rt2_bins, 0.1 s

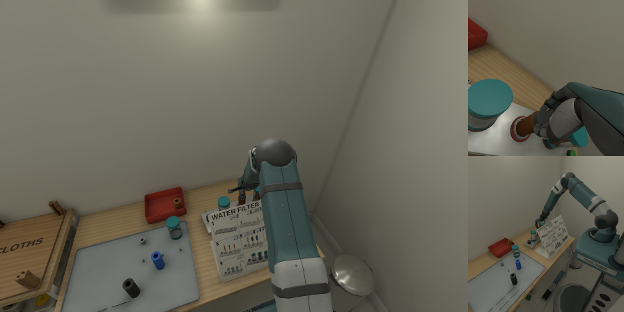R 667 -113 136, -4 1 -100, 98 -21 -4, 26, tips 15 28 124, 21 69 125, 4 68 125. Base. Camera 22 146 940, 74 -25 -62, -32 -95 0

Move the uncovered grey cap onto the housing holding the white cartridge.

0 128 128 129 128 128 128 229 128 128 128 128 127 128 128 127 128 128 128 128
